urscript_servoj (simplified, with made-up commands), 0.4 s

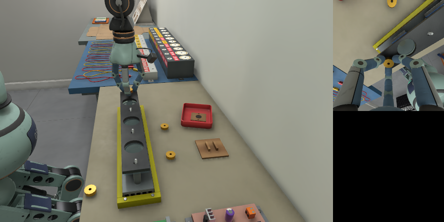R joints 20 9 123 6 38 152, 342 -129 103, 1 0 -100, -100 -7 -1, 20, tips 0 -17 146, 16 9 146, -16 9 146. Torso joints 197. Base. Camera 142 -744 414, 41 75 -52, 88 -47 1
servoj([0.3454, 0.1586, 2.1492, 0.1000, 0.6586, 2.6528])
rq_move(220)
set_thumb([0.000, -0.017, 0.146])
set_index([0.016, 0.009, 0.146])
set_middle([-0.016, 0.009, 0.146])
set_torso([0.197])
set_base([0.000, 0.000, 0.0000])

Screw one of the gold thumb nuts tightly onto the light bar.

servoj([0.3462, 0.1611, 2.1486, 0.1018, 0.6587, 2.9440])
rq_move(195)
set_thumb([0.000, -0.026, 0.146])
set_index([0.023, 0.013, 0.146])
set_middle([-0.023, 0.013, 0.146])
